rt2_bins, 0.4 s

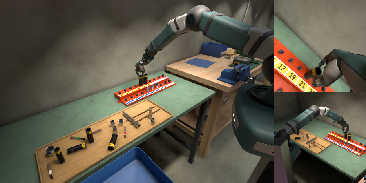R 725 -336 116, -2 -4 -100, 91 -41 0, 23, tips 15 20 124, 15 74 125, 6 44 73. Base. Camera 239 556 554, 44 -75 -49, -87 -49 -3

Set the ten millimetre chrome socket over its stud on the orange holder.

0 122 157 151 125 129 140 193 128 128 128 128 128 128 128 128 128 128 128 128
